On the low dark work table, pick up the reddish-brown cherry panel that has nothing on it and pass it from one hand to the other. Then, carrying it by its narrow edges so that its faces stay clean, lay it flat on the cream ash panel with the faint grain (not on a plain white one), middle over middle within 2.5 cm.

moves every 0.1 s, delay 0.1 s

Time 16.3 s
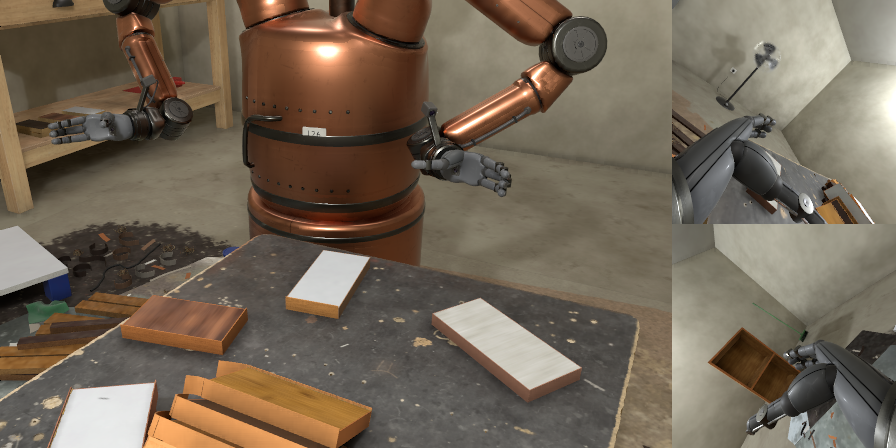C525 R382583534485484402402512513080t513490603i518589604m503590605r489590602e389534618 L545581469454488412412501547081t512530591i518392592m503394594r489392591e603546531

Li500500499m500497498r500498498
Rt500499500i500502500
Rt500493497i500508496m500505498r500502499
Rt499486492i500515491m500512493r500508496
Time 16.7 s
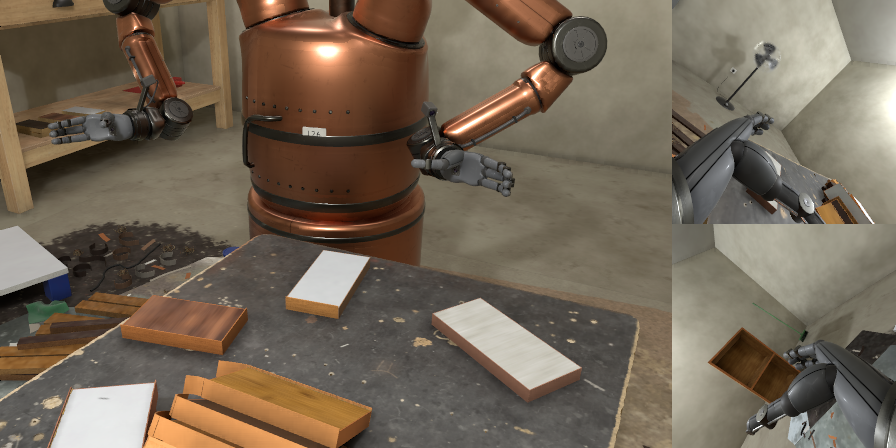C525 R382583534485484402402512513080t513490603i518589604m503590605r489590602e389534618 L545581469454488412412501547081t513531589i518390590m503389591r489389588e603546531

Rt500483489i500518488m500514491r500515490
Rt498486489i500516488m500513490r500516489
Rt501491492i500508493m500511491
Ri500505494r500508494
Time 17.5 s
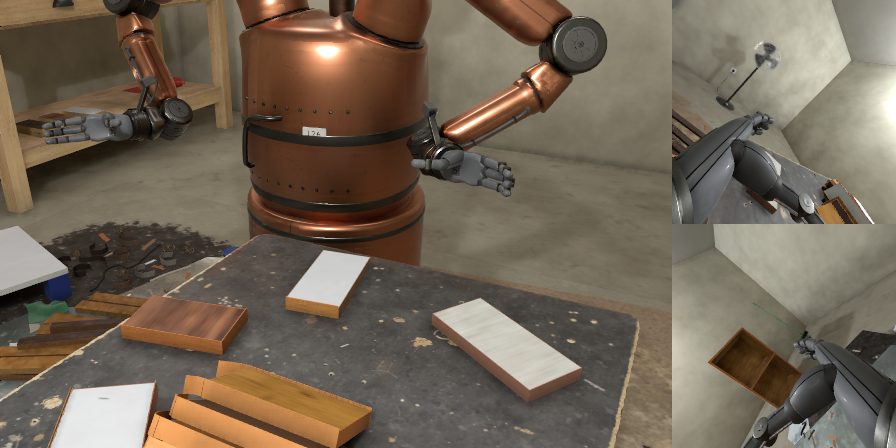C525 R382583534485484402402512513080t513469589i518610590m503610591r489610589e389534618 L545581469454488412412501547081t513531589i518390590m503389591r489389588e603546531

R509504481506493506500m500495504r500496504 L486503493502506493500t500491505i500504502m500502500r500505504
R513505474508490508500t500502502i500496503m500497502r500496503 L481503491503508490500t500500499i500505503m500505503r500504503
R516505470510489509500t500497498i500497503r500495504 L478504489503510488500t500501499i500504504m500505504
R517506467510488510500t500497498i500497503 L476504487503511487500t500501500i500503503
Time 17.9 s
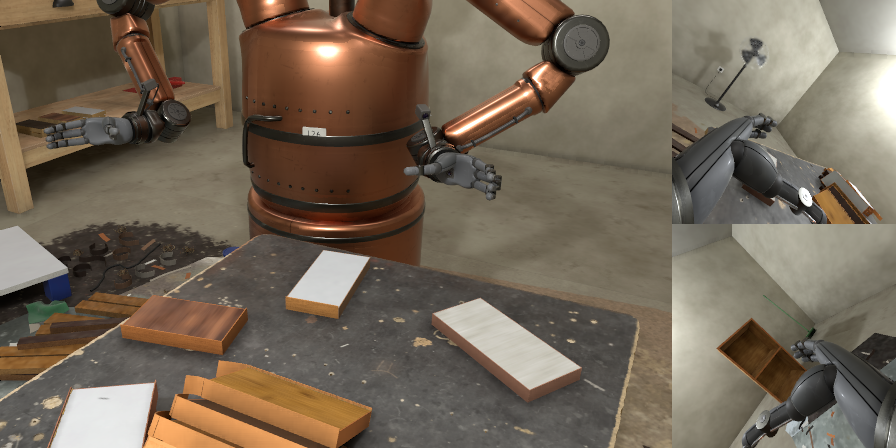C525 R386584526496491400400503504080t513479597i518603595m503602598r489604593e387533612 L540583466445496416416508554081t513523595i518397595m503395595r489397594e602545526

R517506467510487510500t500501500i500497502 L475504487503512487500t500499501i500502501m500502502
R517506467511488510500t500502502 L475504487504512487500t500497502
R517506467511488510500t500503502 L475504487504511487500t500495503i500504502m500502501
R517506467510487511500 L475504487504511487500t500483507i500511505m500507502
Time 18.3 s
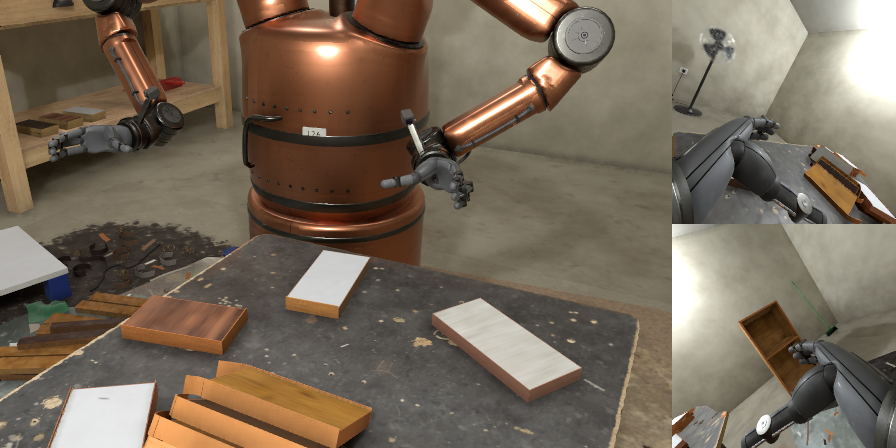C525 R394587512515508401402489485080t513477596i517600598m503600599r489600596e384531600 L529585460432512427430520569081t513523596i518401598m503400599r489400596e600540515

R517506467510488511500t500502501i500497502m500498501 L475504487503512487500t500500501i500499500m500501500
R517505467511488510500t500511505i500492504m500495502 L474503487503512487500t500503499m500499499
R517505466511488510500t500501501i500499500m500499500 L474503487504511487500t500507497i500494497
R517506466510488510500t500498499i500503498m500501499 L474503487504511487500
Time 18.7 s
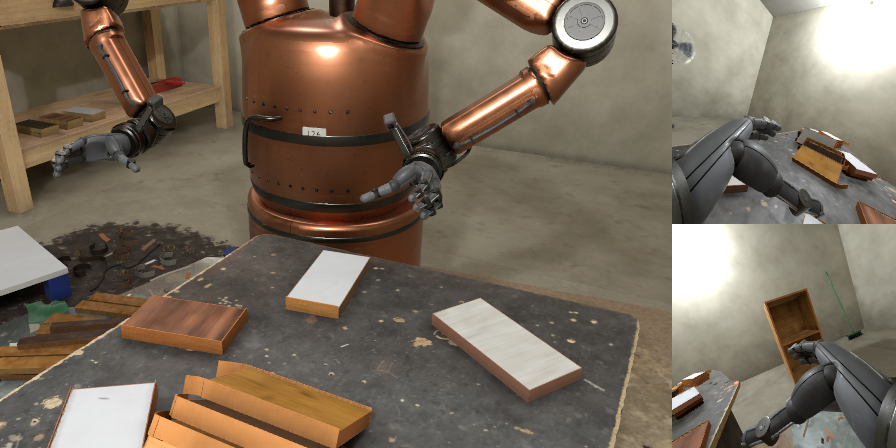C525 R402590497530527409409478464080t513481599i517596600m503598600r489600596e382527586 L517587455425529441448528581081t513518599i518403600m503402600r489400596e596534504

R517506466510488510500i500505498m500503499 L474503487504511487500m500499500
R518505466511488510500 L474504487503512487500
R518505466511487510500 L474504487503512487500
R518505466510487510500 L474504487504511487500
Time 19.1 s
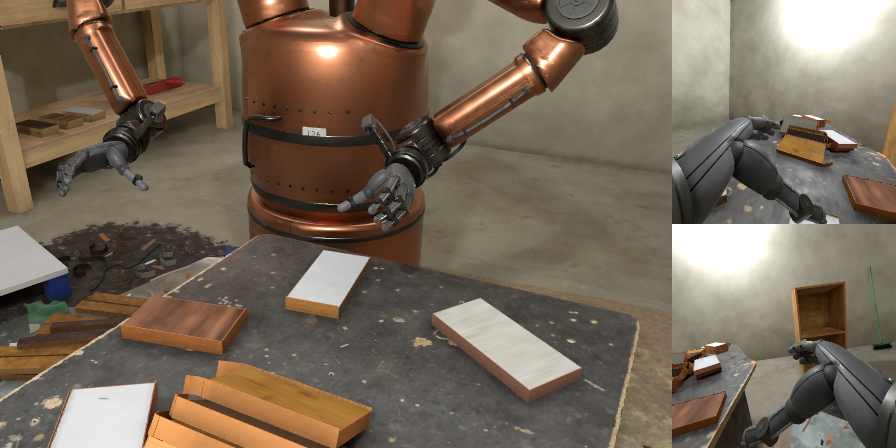C525 R410592481540547421422473444080t513480598i517599598m503600599r489600596e383521571 L506589449423547456469532589081t513521598i518401598m503400599r489400596e589526492

R518505466510488510500 L474504486504511487500
R518506466511488510500 L473505486503511487500
R518506466511488511500 L473506487503511487500
R518506466510488511500 L473507487504511487500
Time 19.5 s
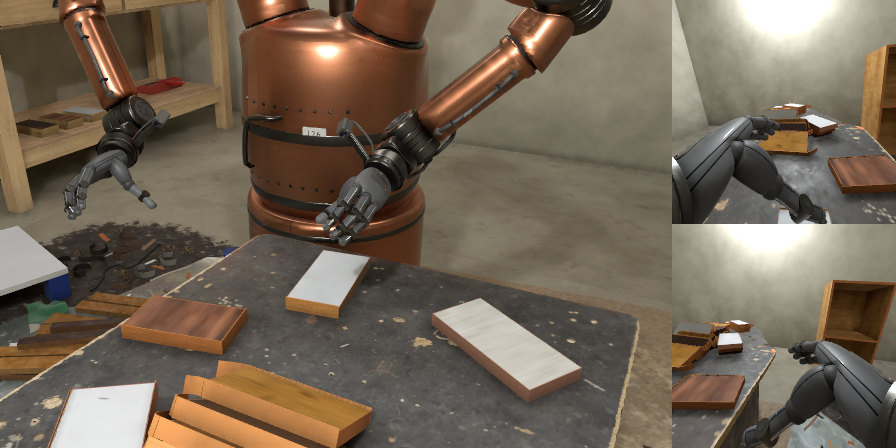C525 R418595466546564439438473426080t513480598i517599599m503600599r489600596e388514554 L495592443428564472491531595081t513521598i518401598m503400599r489400596e579518482

R519506466510488510500 L474507487504511487500
R519506466511488510500 L473507487504512487500
R519505466511488511500 L473507487503512487500
R519506466510488511500 L473507488503511488500
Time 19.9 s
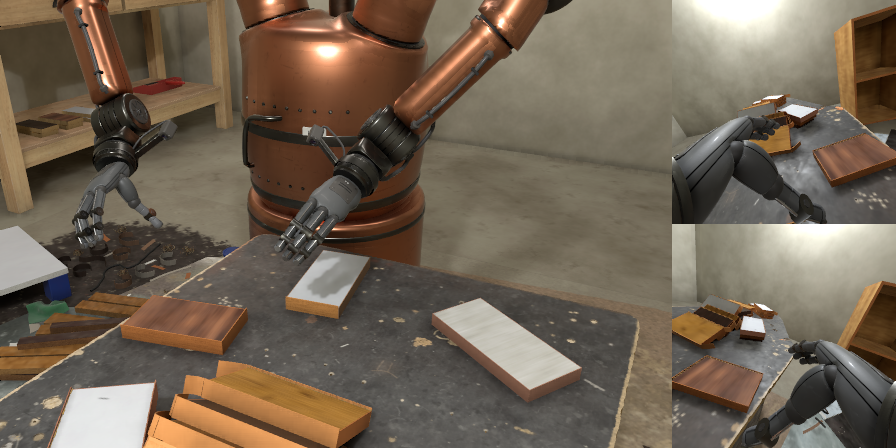C525 R426598451544580459457478412080t513480598i517599599m503600599r489600596e398509538 L484596437438578488513525596081t513521598i518401598m503400599r489400596e564509473

R519509467509489509500 L475506489503510488500
R518514470509490508500 L477505489503509489500
R517519477506492507500 L480505491503508491500
R514524486503496504500 L484504493502506492500
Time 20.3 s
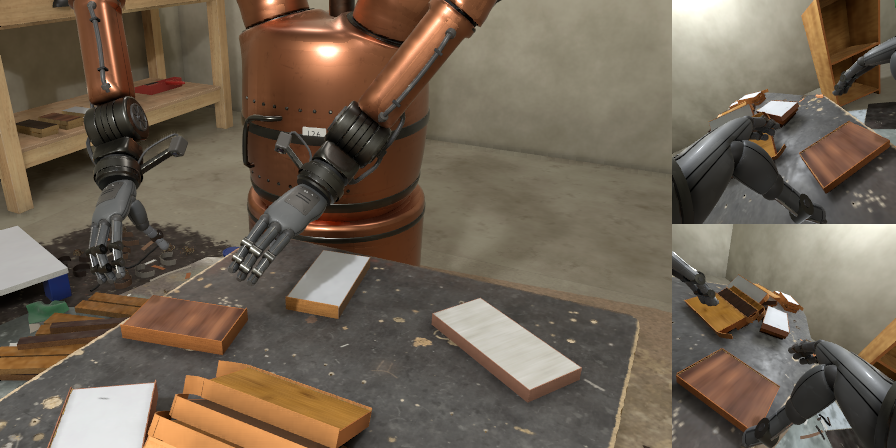C525 R434602437538590479476487404080t513480598i517599599m503600599r489600596e411511526 L473599432452588500532517593081t513521598i518401598m503400599r489400596e548502469

R510523493502499502500 L487503496501505494500
R507518497 L490503497501504495500
R505511499 L494502498
L497501500500501499500
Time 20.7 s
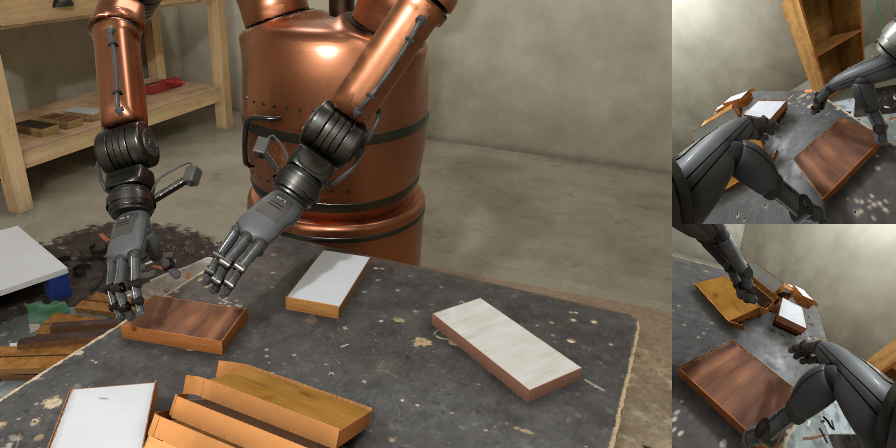C525 R439612432535592484480490402080t513480598i517599599m503600599r489600596e419522523 L468601429461592507541511591081t513521598i518401598m503400599r489400596e538500468

R499501501
hold
hold
hold
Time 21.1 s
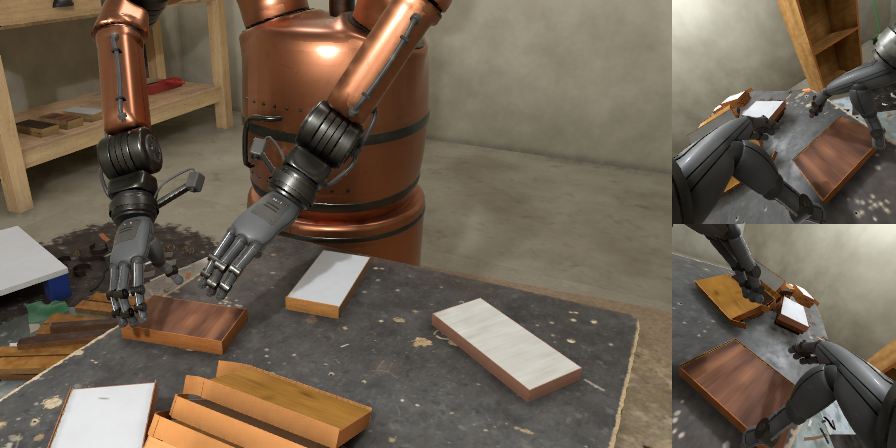C525 R439613432535592484480490403080t513480598i517599599m503600599r489600596e419523523 L467601429462592507542510590081t513521598i518401598m503400599r489400596e537500468

R500500502
L499499503
R500500502
L499500502
R500500502
hold
R500501502t500499499i500501499m500501499r500501499
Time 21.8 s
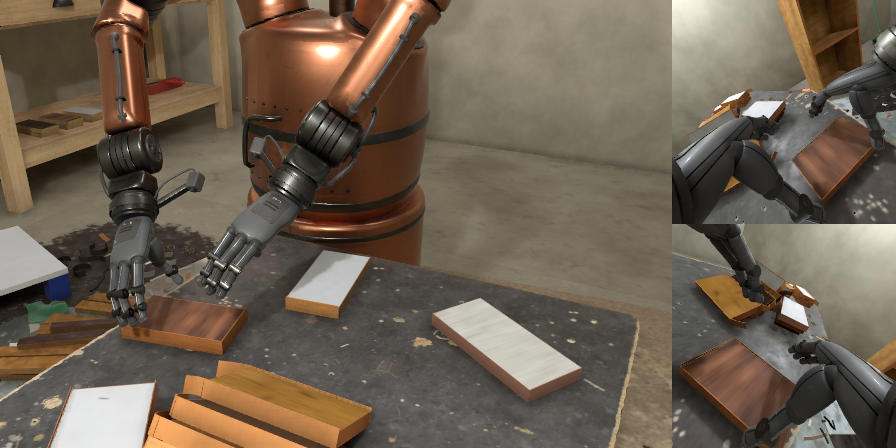C525 R439613432535592483480490403080t513480598i517599599m503600599r489600596e419523523 L467601429462592507542510590081t513521598i518401598m503400599r489400596e537500468

R501505505499500499500
R501510507
R502513506500501500500
R502513504500501500500
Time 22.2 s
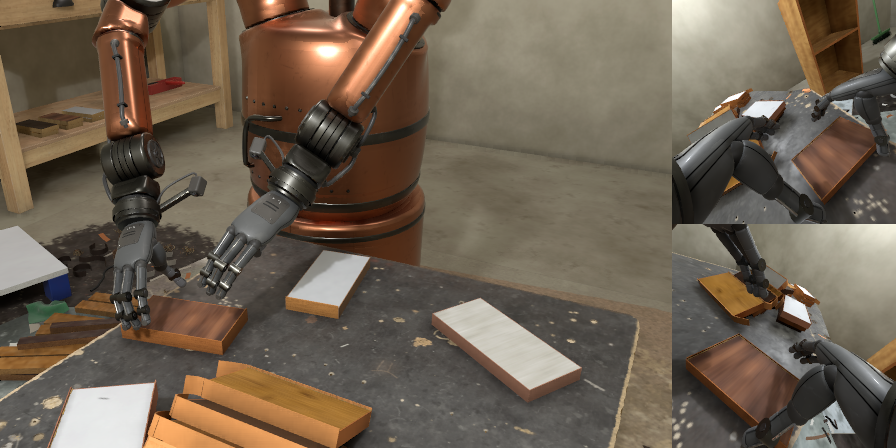C525 R440616434535592483480490403080t513479597i518600598m503601598r489601595e419525524 L467601429462592507542510590081t513521598i518401598m503400599r489400596e537500468

R504511502
R503509500
R502506498
R499504497
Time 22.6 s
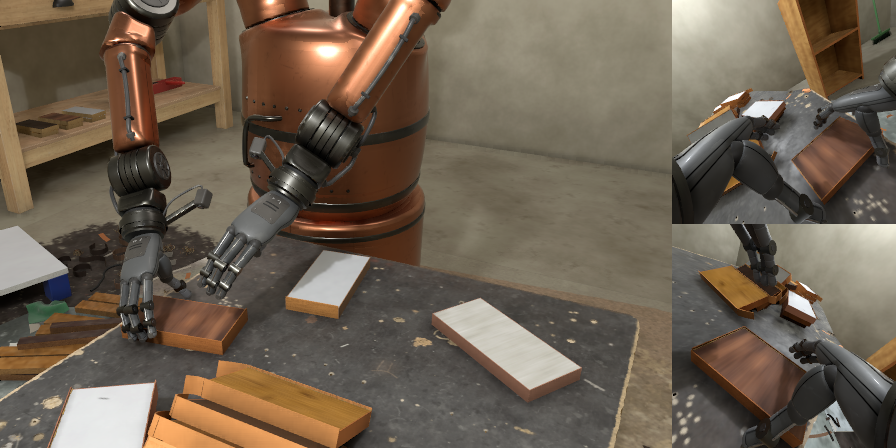C525 R441620434535592483479490403080t513479597i518600598m503601598r489601595e421530524 L467601429462592507542510590081t513521598i518401598m503400599r489400596e537500468

R498502497
R498500498
hold
hold
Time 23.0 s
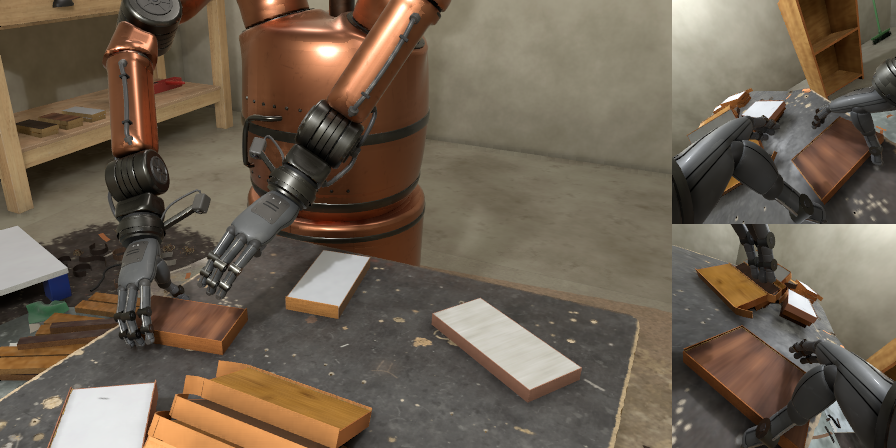C525 R441621432535592483479490403080t513479597i518600598m503601598r489601595e422534525 L467601429462592507542510590081t513521598i518401598m503400599r489400596e537500468

Ri500499501m500499501r500499501
Rt500504503i500495503m500495503r500495503
hold
Ri500494503m500495503r500495503
R500500501t500502501i500495503m500496503r500495503
Rt500502501m500496503r500496503
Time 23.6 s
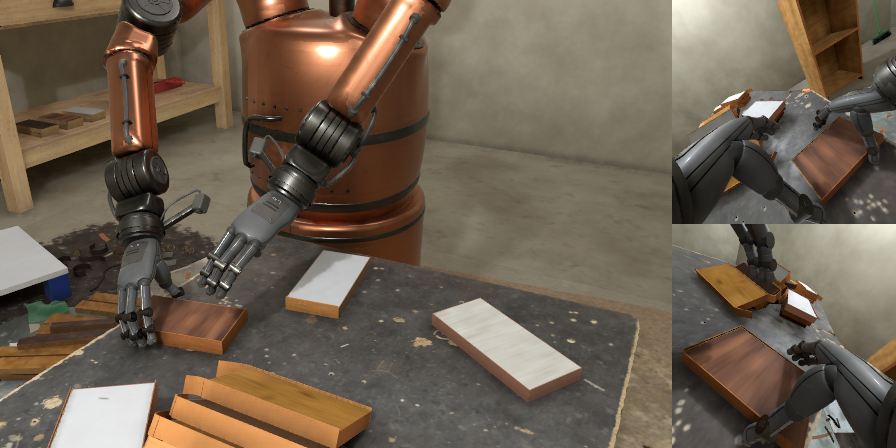C525 R441621432535592483479490403080t513482599i517595601m503596601r489596598e422534525 L467601429462592507542510590081t513521598i518401598m503400599r489400596e537500468

Ri500496503m500495503r500495503
Rt500497498i500495502m500495502r500495502
Ri500495502m500494501r500494501
Rm500495500r500494500
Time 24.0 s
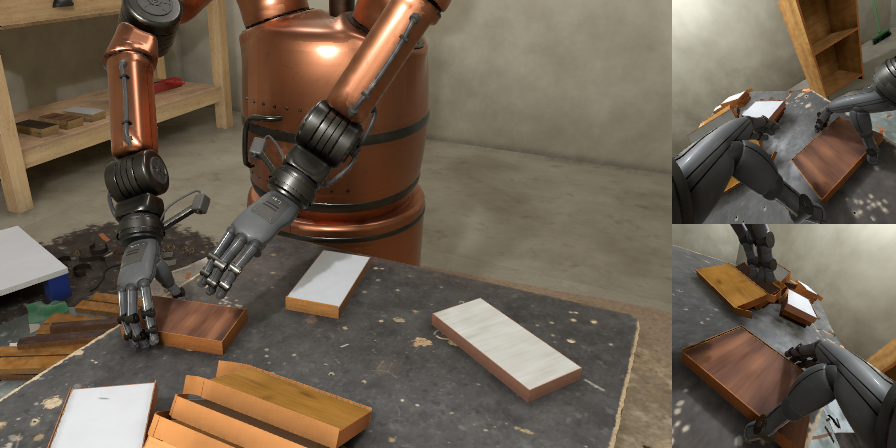C525 R441621432535592483479490403080t513483600i517590604m503591605r490591602e422534525 L467601429462592507542510590081t513521598i518401598m503400599r489400596e537500468

Rm500495500r500495500
Ri500493501m500495500r500495500
Rt500499499m500495500r500495500
Rt500498499i500494500m500495500r500495500
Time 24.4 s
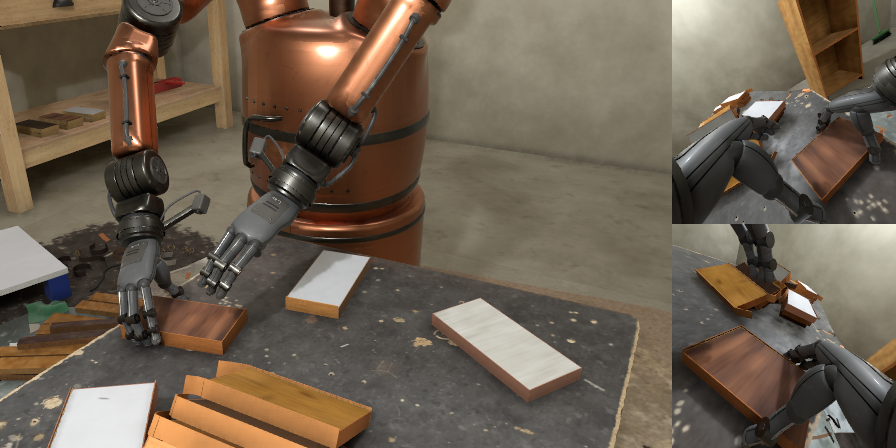C525 R441621432535592483479490403080t513480598i517585605m503584605r490584602e422534525 L467601429462592507542510590081t513521598i518401598m503400599r489400596e537500468

Rt500497498i500501500m500495500r500495500
Rt500496498m500495500r500495500
Rt500496497m500495500r500495500
Rt500498498m500499500
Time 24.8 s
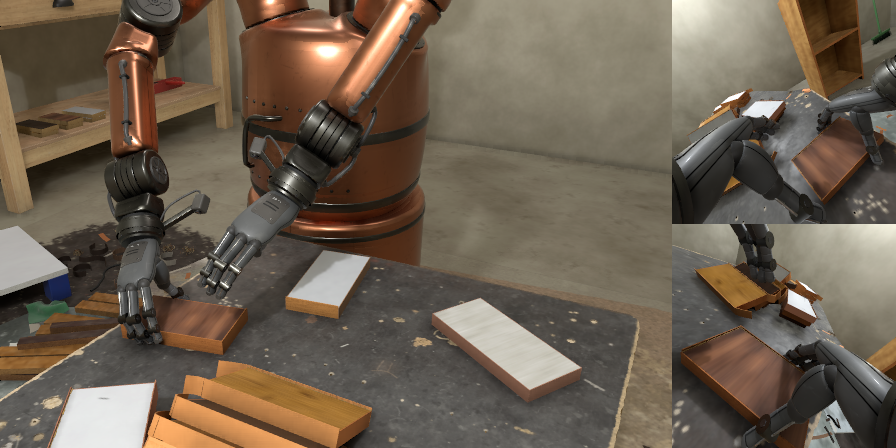C525 R441621432535592483479490403080t513477596i517582605m503578605r490578602e422534525 L467601429462592507542510590081t513521598i518401598m503400599r489400596e537500468

Rt500513506i500489501m500496500
Rt501528511i500479501m500491499
Rt501533511i500477500m500489499
Rm500488499r500498500
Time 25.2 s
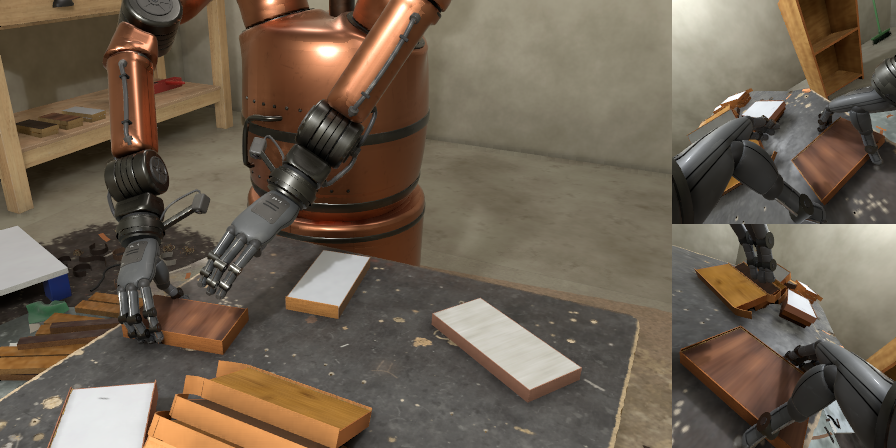C525 R441621432535592483479490403080t514480597i517577606m503576605r490576602e422534525 L467601429462592507542510590081t513521598i518401598m503400599r489400596e537500468

Rt499531507i499478499m500486498r500492500
Rt499532505i499476498m500485498r500491500
Rt499532505i500475498m500484498
Ri500474498r500491500
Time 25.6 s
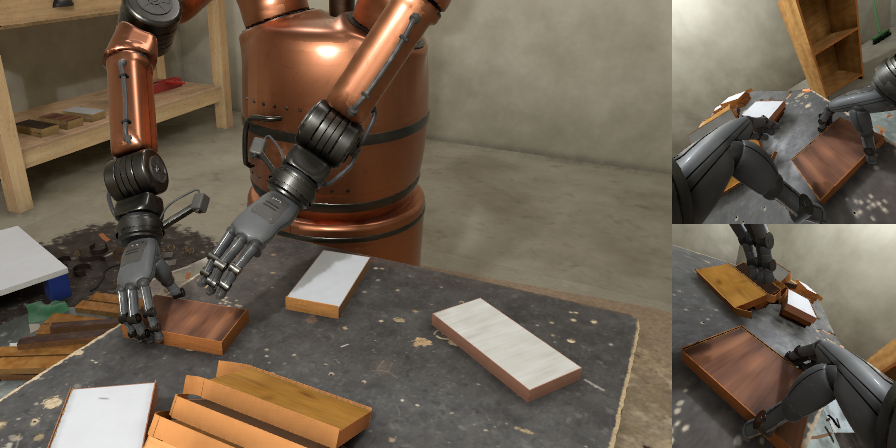C525 R441621432535592483479490403080t515485601i517578606m503576605r490575602e422534525 L467601429462592507542510590081t513521598i518401598m503400599r489400596e537500468

Rt496531504
hold
hold
R501498502t494530504r501491500
R501496502
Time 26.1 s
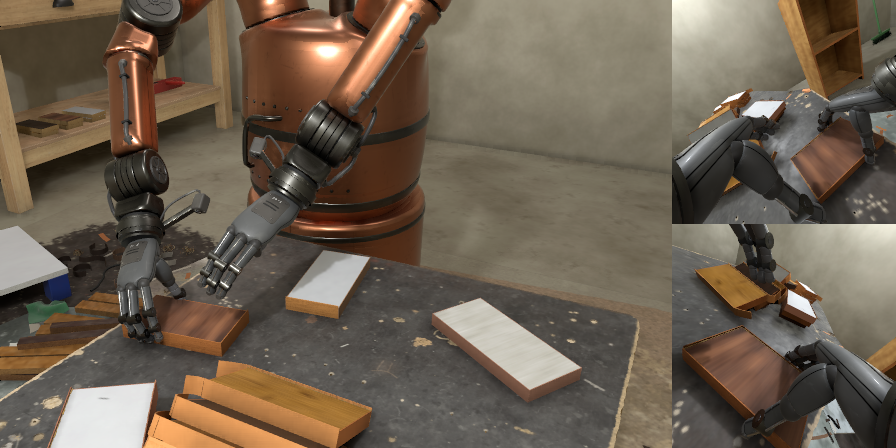C525 R441621432535592483479490403079t516485601i517578606m503576605r489575602e422534525 L467601429462592507542510590081t513521598i518401598m503400599r489400596e537500468

R501493501t494529504m501483498
R500492502
R500494502t494528504r501491500
R499497501
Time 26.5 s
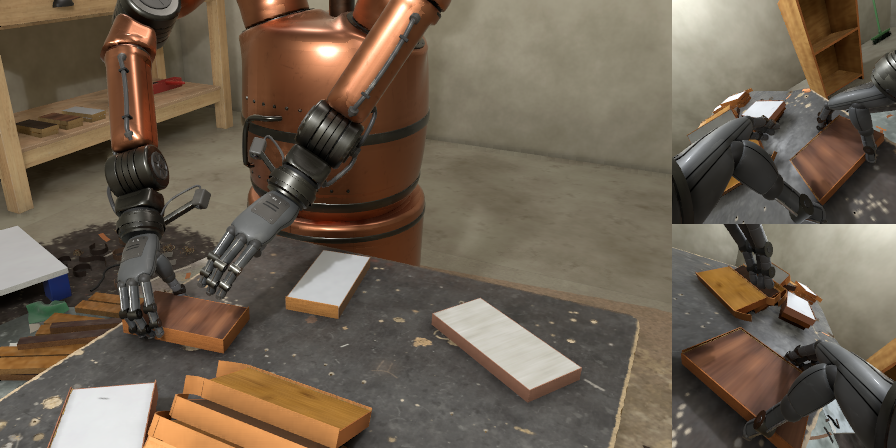C525 R441619432535592483479490403079t514485601i517578606m503576606r490575602e422530524 L467601429462592507542510590081t513521598i518401598m503400599r489400596e537500468

R500498501
Rt496527504r500491500
hold
R500499502
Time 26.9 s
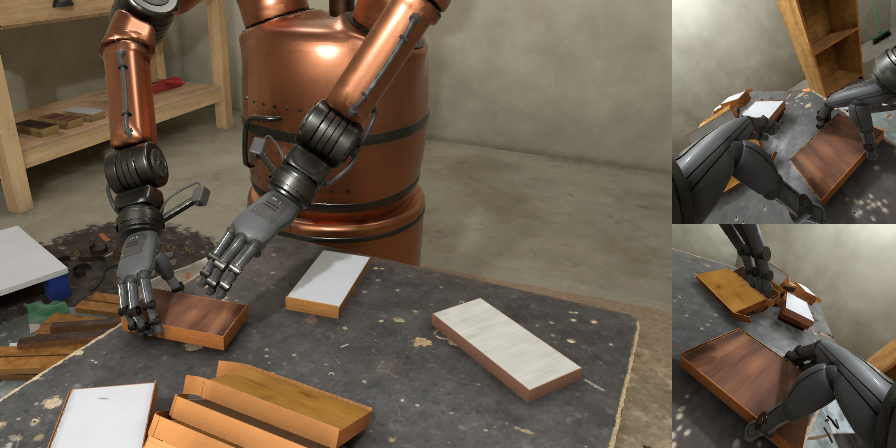C525 R441618432535592483479490403079t512485601i517577606m504577606r490575602e421529524 L467601429462592507542510590081t513521598i518401598m503400599r489400596e537500468

R501495503
R502490504
R505487508500502499500t497526504i500473498
R508487512500503499500
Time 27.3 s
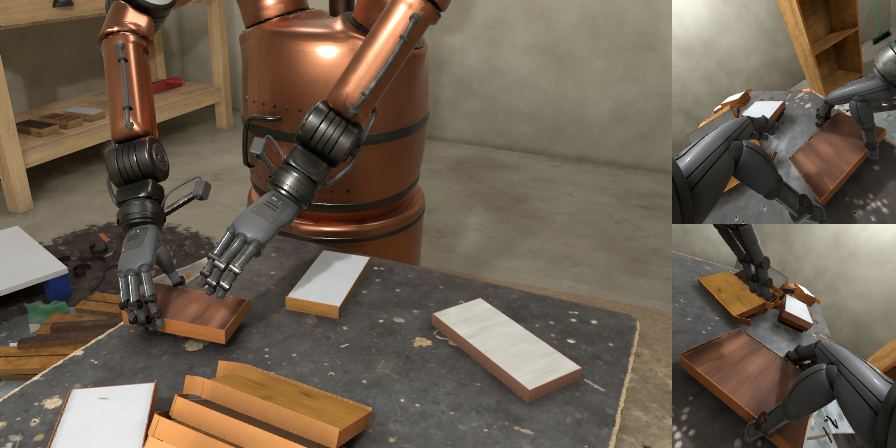C525 R442615433535592482479490403079t512485601i517577606m503577606r490575602e421526523 L467601429462592507542510590081t513521598i518401598m503400599r489400596e537500468

R508490513500504500500
R508495513500504500500
R507497512500504500500t498526504
R505498510500503500500
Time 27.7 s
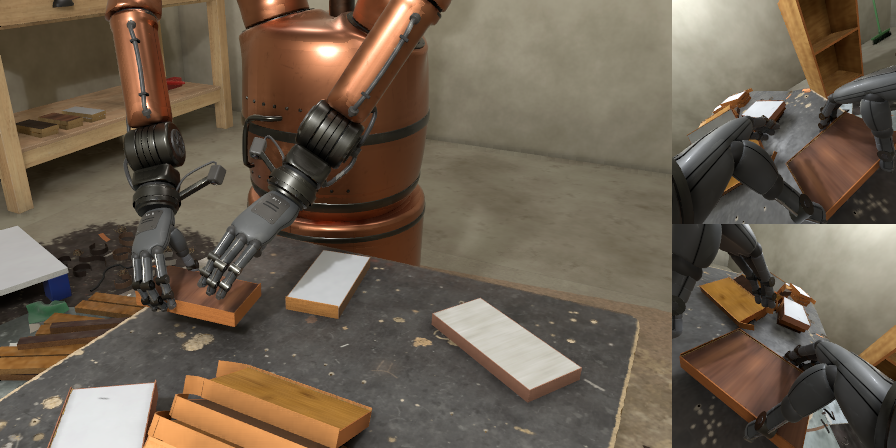C525 R445612438534592480473490404079t512485601i517577606m504576606r490575602e424513518 L467601429462592507542510590081t513521598i518401598m503400599r489400596e537500468

hold
R501500503t499526504
hold
hold
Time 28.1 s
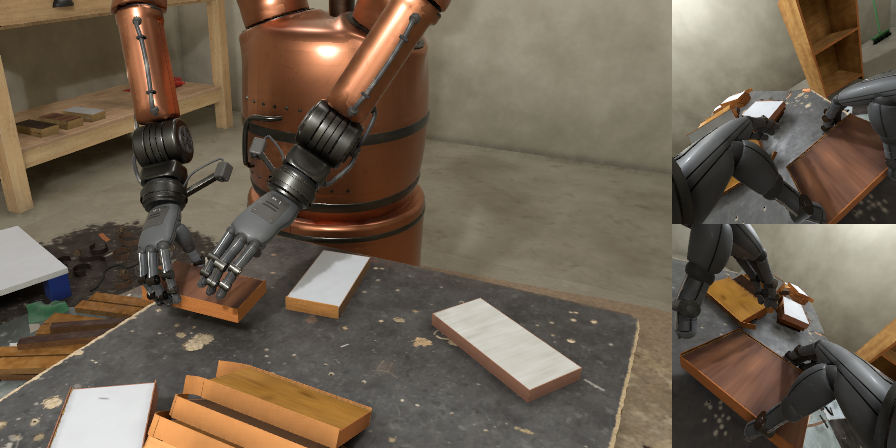C525 R446611439534592480471490405079t513485601i517577606m504576606r490575602e426510517 L467601429462592507542510590081t513521598i518401598m503400599r489400596e537500468

L498504504500500501500i500499500r500500499
L496509508
L494513512500500502500
L492516513500500502500
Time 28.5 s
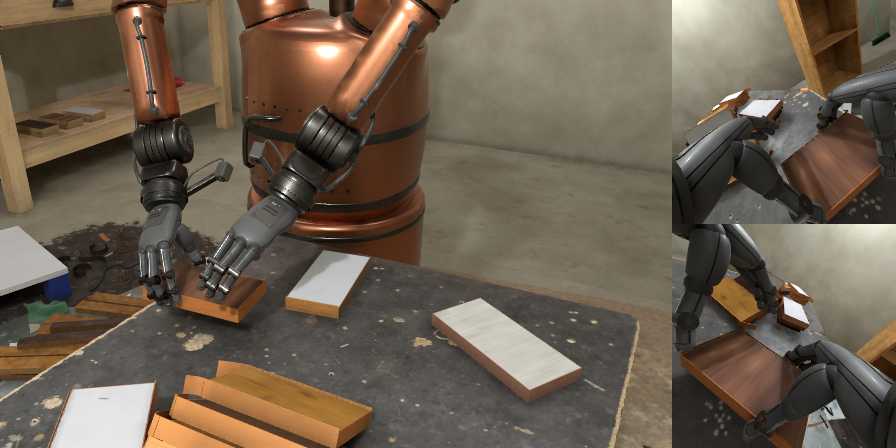C525 R446611439534592480471490405079t514485601i517577606m504576606r490575603e426510517 L466604431461592507541511590081t513521598i518400598m503400599r489400596e537502468

L491517513500500502500
L489516511
L489513508
L490510505
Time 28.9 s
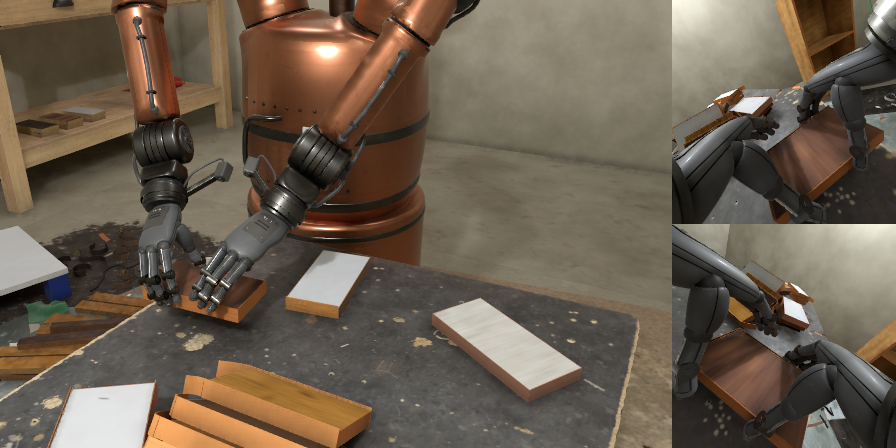C525 R446611439534592480471490405079t514485601i517577606m504576606r490575603e426510517 L462610436459591507541511590081t513521598i518400598m503400599r489400595e535509468

L493507502
Rt498527504m500484498r501492500 L496504499
L498502498
L498500497
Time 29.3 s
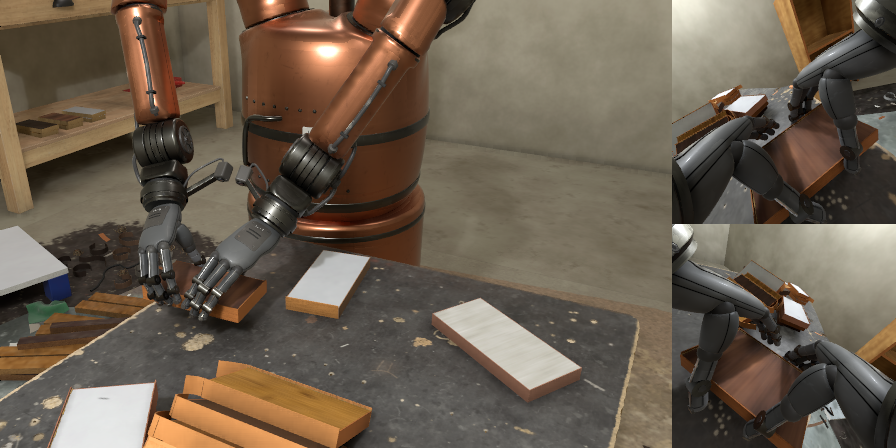C525 R446611439534592480471490405079t514485601i517577606m503576606r490575603e426510517 L460613436459591507541511590081t513521598i518400598m503400599r489400595e533512468

hold
hold
L500500501
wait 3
Lt500495502i500508504m500505503r500503503
hold
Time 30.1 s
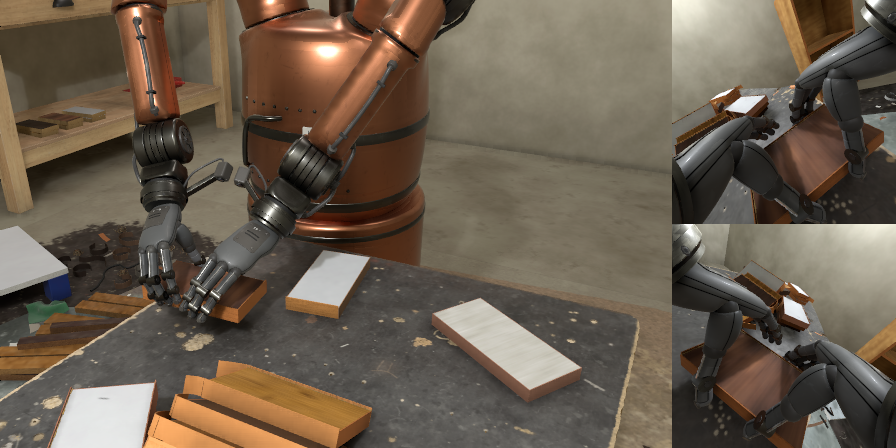C525 R446611439534592480471490405079t514485601i517577606m503576606r490575603e426510517 L459613435459591507541511590081t513521598i518400598m503400599r489400595e532513468

Lt500496502i500507504m500505503r500504503
Lt500501500i500504503m500505503r500506503
Lt500503499i500504503m500505503r500506503
Li500505502m500505502r500505503
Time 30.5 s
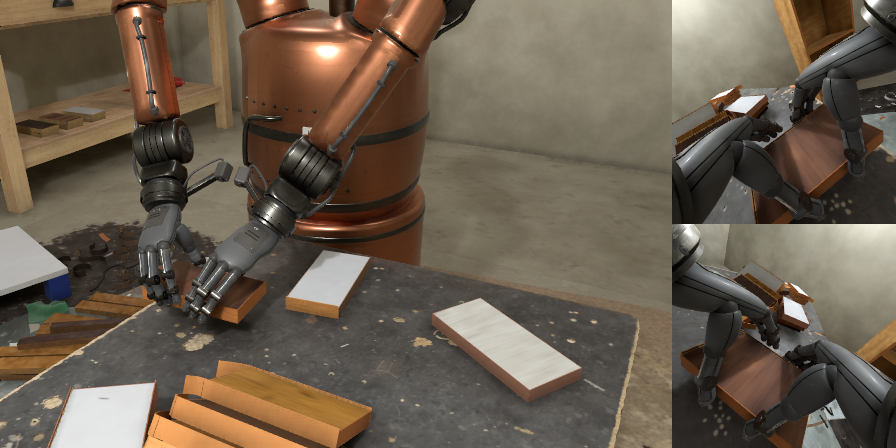C525 R446611439534592480471490405079t514485601i517577606m503576606r490575603e426510517 L459613435459591507541511590081t513517599i518408603m503406603r489404599e532513468

Li500506502m500505501r500505502
Lt500501499i500505501m500505501r500505501
Li500503500m500506500r500505500
Li500498499m500505500r500505500
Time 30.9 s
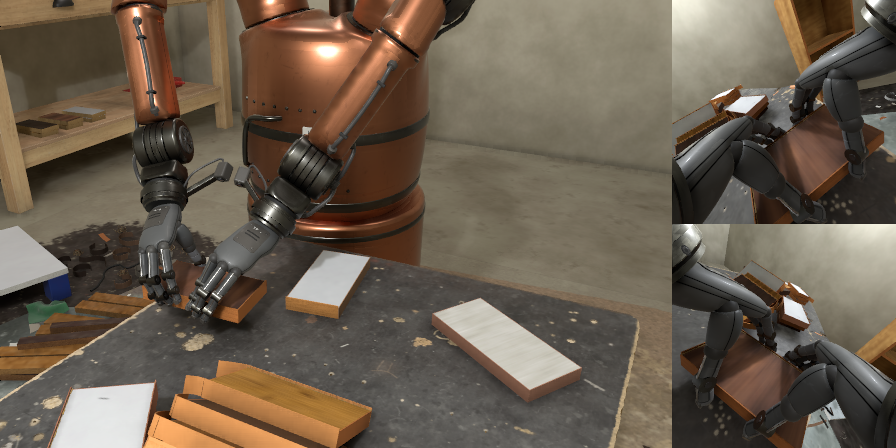C525 R446611439534592480471490405079t514485601i517577606m503576606r490575603e426510517 L459613435459591507541511590081t513520598i517417606m503412605r489411602e532513468

Li500495499m500505500r500505500
Lm500505500r500506500
Lt500501499m500505500r500506500
Lt500503498i500497499m500505500r500506500
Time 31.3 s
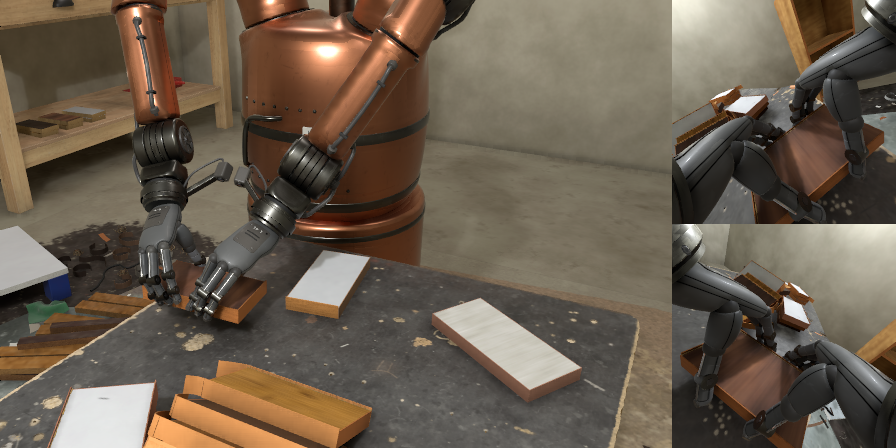C525 R446611439534592480471490405079t514485601i517577606m503576606r490575603e426510517 L459613435459591507541511590081t513521597i517416606m503419605r490417602e532513468

Lt500504497m500505500r500506500
Lt500504497m500501500r500506500
Lt500490505i500507502m500504500r500499500
Lt501475510i500517503m500509499r500498500
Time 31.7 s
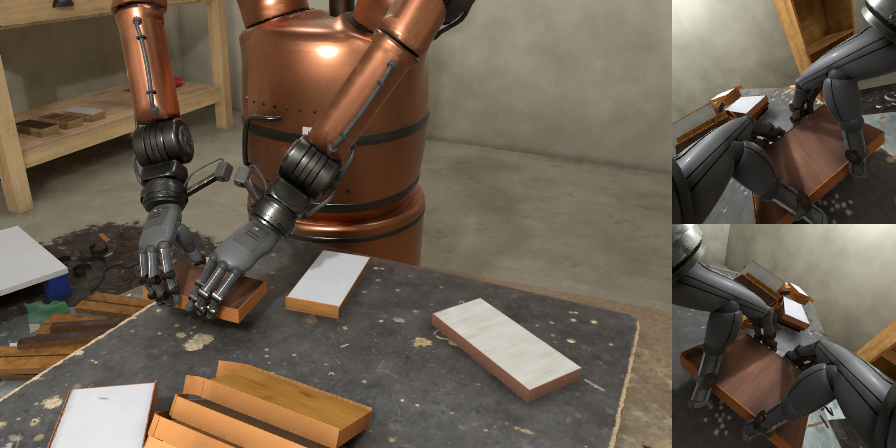C525 R447611439534592480471490405079t514485601i518577606m503576606r490575603e426510517 L459613435459591507541511590081t513525594i517415606m503423605r490424602e532513468

Lt502462511i500524502m500513499
Rt502536503i500475495m500482496r500494499 Lt502465506i499520500m500512498r500506500
Rt503539493i500480491m500479495r499494499 Lt501465499i500523493m500518497r500507500
Rt500495499i500500502m500499502r499495500 Lt498510498i501501498m500503501r500505500
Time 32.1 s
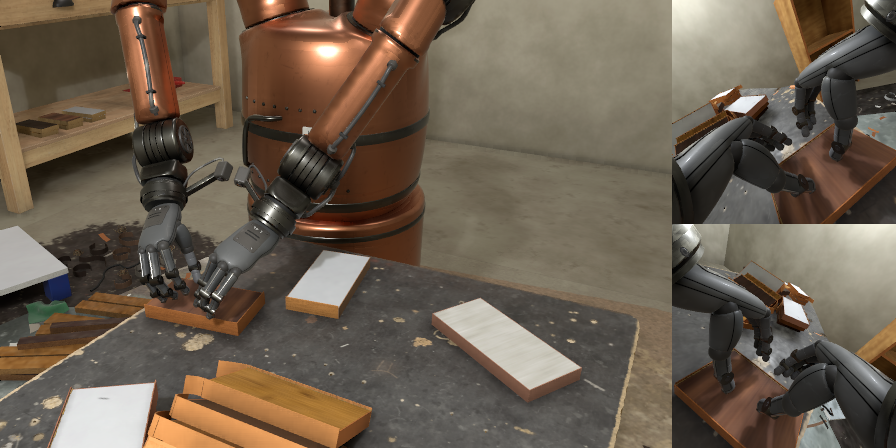C525 R446611439534592480471490405031t512511606i517551604m504560604r491568602e426510517 L459613435459591507541511590043t514492606i517438608m503434604r490424602e532513468

Rt499496499m500500503 Lt498506499i501511499m500502502r500505500
Rt499498501i500507505m500501503r500495500 Lt498498499i500502501m500501502r500505500
Rt499504500i500498501r500495500 Lt500501499i500507499r500505500
Rt500505500i500494500m500495500r500495500 Lt500495499i500508499m500505500r500505500
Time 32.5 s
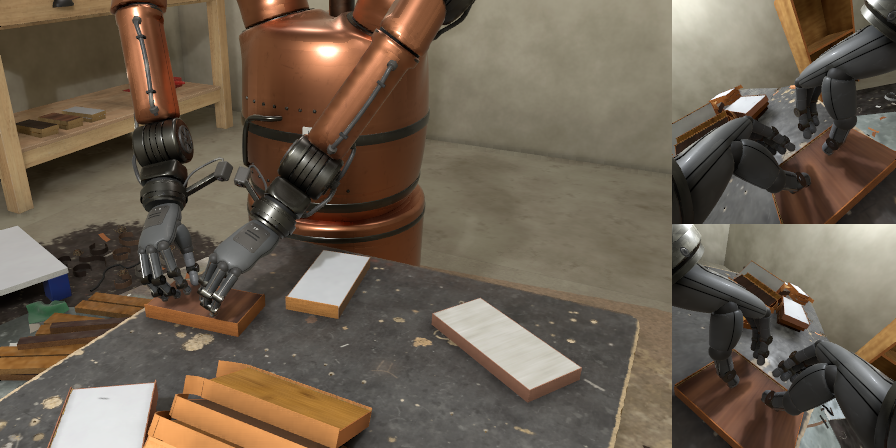C525 R446611439534592480471490405020t513519604i517550606m503554605r490562602e426510517 L459613435459591507541511590031t513488605i518450606m503441605r490432602e532513468

Rt500505500i500494500m500495500r500495500 Lt500494500i500505500m500505500r500505500
Rt500505500i500494500m500495500r500495500 Lt500494500i500505500m500505500r500505500
Rt500505500m500495500r500495500 Lt500495500i500504500m500505500r500505500
Rt500505500m500495500r500495500 Lt500494500m500505500r500505500
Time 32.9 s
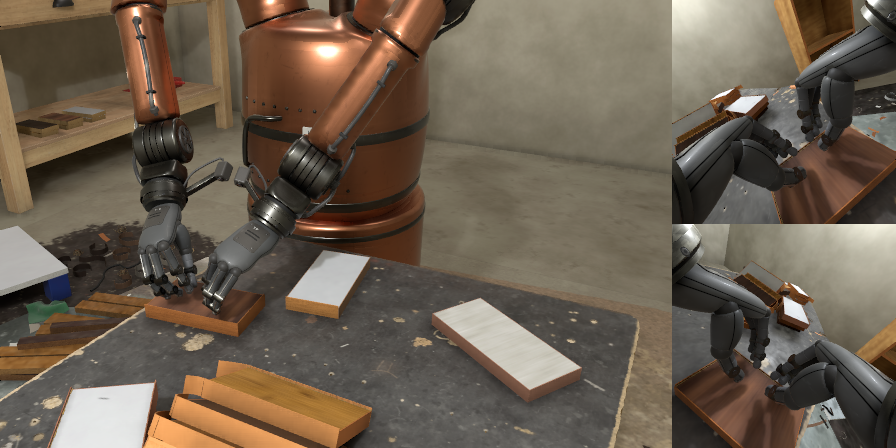C525 R446611439534592480471490405007t513527605i518544606m503548605r490556602e426510517 L459613435459591507541511590017t513481605i518456606m503447605r490437602e532513468

Rt500505500m500495500r500495500 Lt500494500m500505500r500505500
Rt500505500r500495500 Lt500494500m500505500r500505500
Rt500506500r500495500 Lt500494500m500505500r500505500
Rt500507499i500499500r500493500 Lt500494500m500505500r500505500
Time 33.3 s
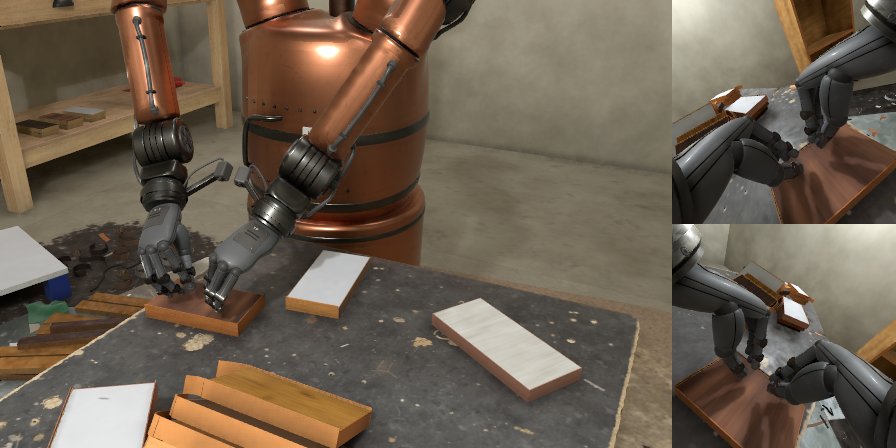C525 R446611439534592480471490405000t513531605i518540605m503542605r490550602e426510517 L459613435459591507541511590007t513475605i518459605m503453605r490444602e532513468

Rt500504498i500501500m500501500r499497501 L500499501t500506500i500489501m500488500r500497500
R499500502t500484501i501519503m499520503r498517503 L502496501t500519500i500472500m500475500r500485500
R498500503t498459498i503543499m500545499r499538501 L503494500t500531500i500462500m500468501r500475501
R498501504t500451495i500552494m500552495r500546496 L504492500500500499500t500535497i500459496m500463498r500468499
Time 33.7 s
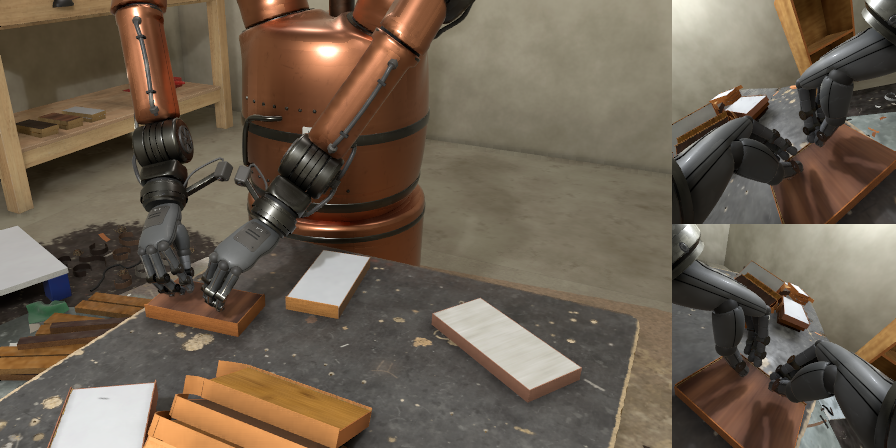C525 R446611439534592480471490405001t512532605i518545606m503546606r489548604e426510517 L460612435459591507541511590019t513478605i518449606m503445606r490442602e533512468

R498501504t501463493 L505490500t500533493i499468493m500466493r500469494
R498501505t501479493i498519493m501518494r502516495 L505488499500500499500t497522492i500477491r500477493
R497501505501500500500i499506496r501510495 L506488499500500499500t497513494m500487494r500486494
R497501505m500502498 L505488500t498505496r500493496
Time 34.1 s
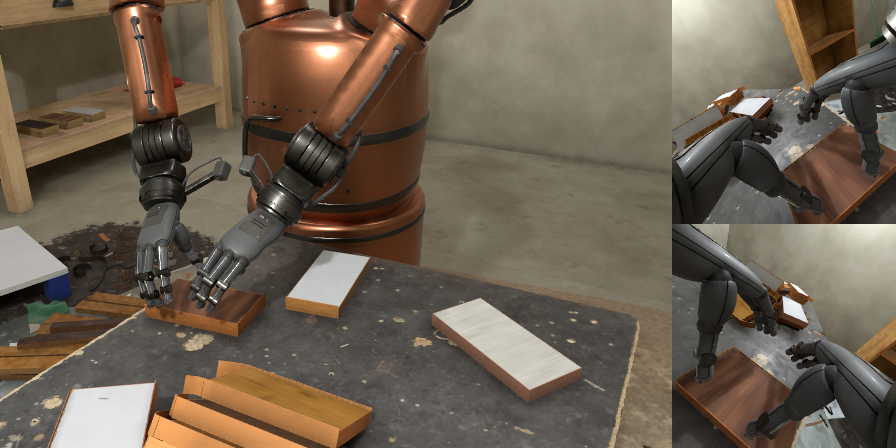C525 R446611441534592480471490405080t513484600i518596601m503596602r489593600e425509518 L462608434460591507541511590081t512517600i518405600m503404601r489405599e534507468

R497501505i500501499 L505490500500500499500r500497498
R497501505 L504492500t502501499
R497501505 L503492500
R498501505 L503493500499500499500
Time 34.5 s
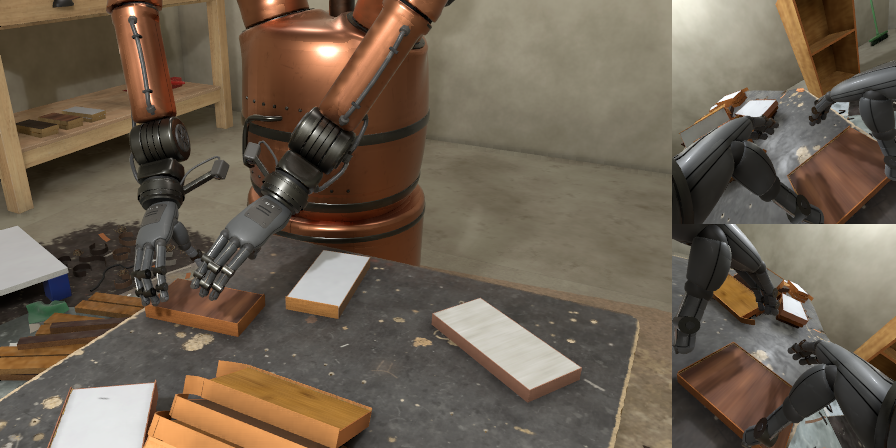C525 R445612443534592480471491405080t513480598i518598599m503598600r489599597e424509518 L464604434461592507541510590081t511522597i518399597m503398598r489398595e535502468

R498501504 L503495500
R498501504501500500500 L502496500
R498501503 L501497501
R498501503 L500498501
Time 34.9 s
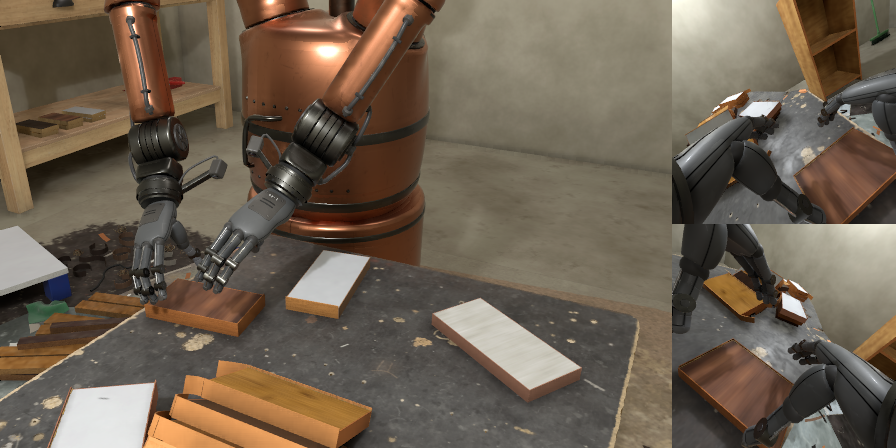C525 R444612444534592481471491405080t513480598i518598599m503598600r489599597e423509519 L466601433462592507542511590081t512522597i518399597m503398598r489398595e536499468

R498501503
R499501503
R499501503
hold
